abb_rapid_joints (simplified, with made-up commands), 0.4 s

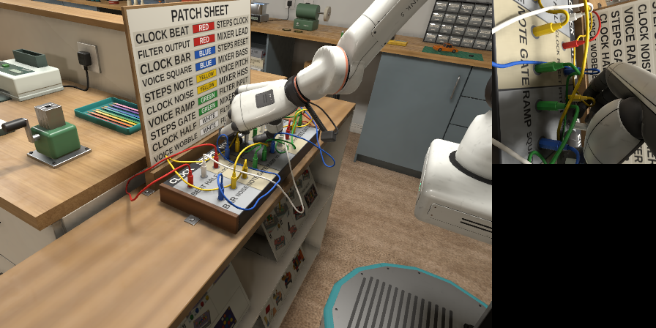R joints -30 14 131 69 -29 -84, 591 177 47, 39 -46 -79, 77 64 1, 12, tips 25 42 155, 25 88 156, 9 62 109, -14 57 95, -30 56 84. Torso joints 459. Base. Camera 245 830 421, 40 -76 -51, -87 -50 6
MoveAbsJ [-30.1,14.3,131.0,69.4,-29.1,-84.4], v10, fine, tool0;
g_MoveTo 11.6;
Set_thumb [24.9,42.3,154.8];
Set_index [25.0,88.1,156.4];
Set_middle [8.8,62.3,108.6];
Set_ring [-14.1,57.0,94.6];
Set_little [-30.3,55.8,84.3];
Set_torso [459.1];
Set_base [0.0,0.0,0.0];

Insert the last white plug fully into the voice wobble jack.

MoveAbsJ [-29.8,13.7,130.8,70.4,-28.5,-86.0], v10, fine, tool0;
g_MoveTo 8.7;
Set_thumb [24.8,45.4,154.7];
Set_index [24.9,87.3,156.3];
Set_middle [7.8,62.7,109.5];
Set_ring [-14.1,56.9,93.6];
Set_little [-30.3,55.7,85.0];
Set_base [0.1,0.1,0.0];
